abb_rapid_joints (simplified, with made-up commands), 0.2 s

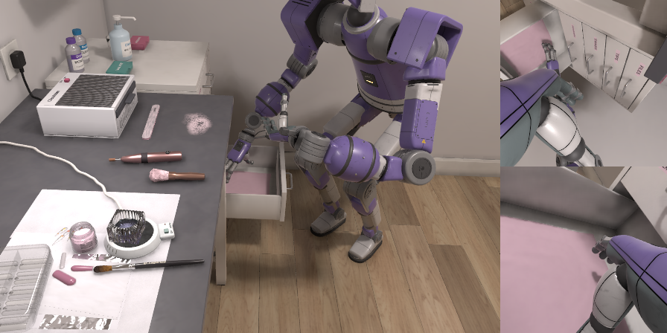R joints 6 27 7 82 76 -19 -56, 278 -370 263, -1 0 -100, 99 14 -1, 96, tips 14 -35 108, 21 128 109, 4 128 110, -13 127 108. L joints 64 22 -34 107 105 -74 94, 405 -83 709, -49 -76 43, -10 53 84, 96, tips 15 12 123, 21 -106 124, 4 -106 125, -13 -107 122. Torso joints 141. Camera 1272 709 1315, -57 -59 -57, -73 69 3
T_ROB_R: MoveAbsJ [5.7,27.4,6.5,82.1,75.9,-18.7,-56.1], v10, fine, tool0;
T_ROB_R: g_MoveTo 96.0;
T_ROB_R: Set_thumb [14.1,-35.0,107.7];
T_ROB_R: Set_index [21.0,128.3,108.8];
T_ROB_R: Set_middle [3.8,128.2,110.0];
T_ROB_R: Set_ring [-12.6,127.1,107.8];
T_ROB_L: MoveAbsJ [63.9,22.4,-34.4,107.0,105.2,-74.1,94.2], v10, fine, tool0;
T_ROB_L: g_MoveTo 96.0;
T_ROB_L: Set_thumb [15.1,12.0,123.1];
T_ROB_L: Set_index [21.1,-105.7,124.2];
T_ROB_L: Set_middle [4.0,-106.2,125.3];
T_ROB_L: Set_ring [-12.5,-106.9,121.6];
Set_torso [141.1];

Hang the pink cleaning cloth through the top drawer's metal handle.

T_ROB_R: MoveAbsJ [5.7,27.4,6.5,82.1,76.0,-18.7,-56.1], v10, fine, tool0;
T_ROB_R: Set_thumb [15.6,-36.1,106.3];
T_ROB_R: Set_index [21.0,129.4,106.7];
T_ROB_R: Set_middle [3.9,130.2,107.9];
T_ROB_R: Set_ring [-12.6,130.1,105.3];
